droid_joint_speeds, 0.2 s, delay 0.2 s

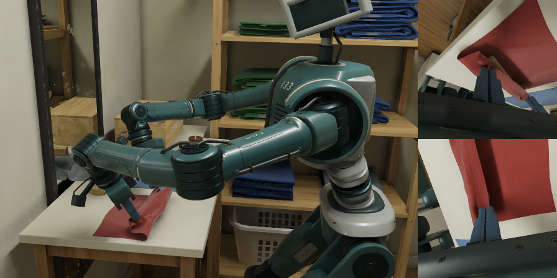R joints 71 14 -72 69 96 -92 -27, 470 9 50, -34 33 -88, 92 -9 -39, 0. L joints 79 43 -86 78 -68 90 -112, 472 198 52, -34 -35 -87, 59 -80 10, 2. Torso joints 333. Base. Camera 191 1116 542, 11 -95 -30, -99 -12 2

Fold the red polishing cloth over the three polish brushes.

[-0.12, 0.16, 0.10, 0.21, -0.02, 0.24, 0.57, 1.00, -0.10, 0.17, 0.08, 0.09, 0.14, -0.25, 0.45, 1.00, 0.000, 0.000, 0.000, 0.00]
